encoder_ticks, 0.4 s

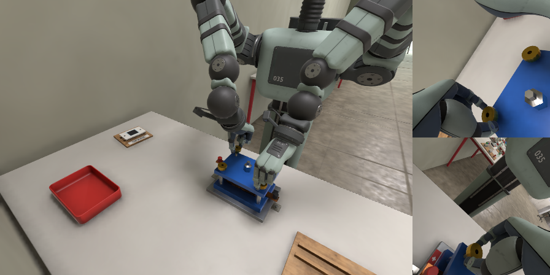R joints 125 2 34 94 16 -67 -153, 393 -54 892, 1 -1 -100, -98 22 -1, 10, tips 13 24 104, 12 55 105, 6 38 53, -8 36 47. L joints 138 0 30 120 23 17 3, 480 58 886, 0 1 -100, -98 22 1, 13, tips 12 -22 105, 13 -56 106, 6 -38 52, -9 -36 47. Torso joints 683. Base. Camera 853 128 1239, -71 -45 -54, -55 84 2
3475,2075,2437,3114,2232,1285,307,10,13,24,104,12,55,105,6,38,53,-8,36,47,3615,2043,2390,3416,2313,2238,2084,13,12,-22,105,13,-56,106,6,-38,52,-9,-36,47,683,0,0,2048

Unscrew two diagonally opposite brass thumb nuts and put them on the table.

3474,2074,2437,3112,2232,1284,306,0,14,42,98,16,36,98,6,38,53,-9,36,47,3584,2154,2319,3388,2093,2169,1663,16,13,-19,104,12,-61,106,6,-38,53,-9,-36,47,683,0,0,2048
